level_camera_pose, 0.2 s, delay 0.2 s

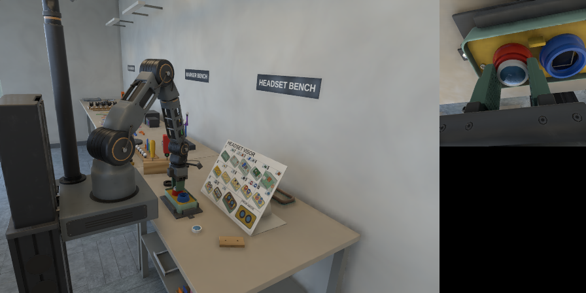R -168 531 1089, -2 100 -1, 53 0 -85, 36. Base. Camera 610, 1 29 96, 100 -5 0
R458633522498600499553500415036 B500500500

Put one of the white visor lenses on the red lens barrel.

R458633522500600501553500415031
